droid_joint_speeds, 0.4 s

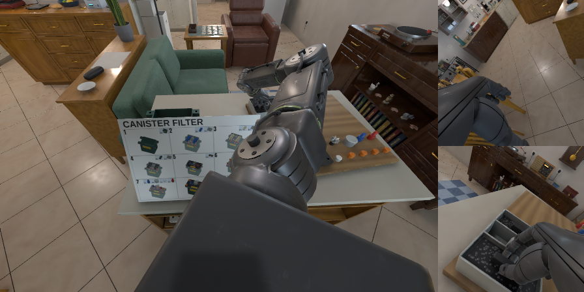R joints 50 97 -88 71 65 -68 134, 217 -773 886, 11 -17 -98, -77 -64 2, 7, tips 13 31 104, 20 50 105, 5 50 105, -9 36 47, -18 35 43. L joints -19 135 38 105 109 -59 44, 514 242 1244, 0 0 -100, -100 0 0, 81, tips 13 10 103, 18 -89 104, 3 -90 105, -11 -90 102, -24 -88 86. Torso joints 741. Base. Head -63 52. Camera 86 -69 1405, 28 -55 -78, -89 -45 0

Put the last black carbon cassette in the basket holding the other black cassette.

[-0.01, -0.02, -0.01, -0.03, 0.01, 0.02, 0.00, 1.00, 0.000, 0.000, 0.000, 0.000, 0.000, 0.000, 0.000, 0.000, 0.000, 0.000, 0.000, 0.000, 0.000, 0.000, 0.000, 0.00, 0.01, 0.00, 0.00, 0.00, 0.00, 0.00, 0.00, 0.000, 0.000, 0.000, 0.000, 0.000, 0.000, 0.000, 0.000, 0.000, 0.000, 0.000, 0.000, 0.000, 0.000, 0.000, 0.000, 0.000, 0.000, 0.000, 0.00, 0.00]
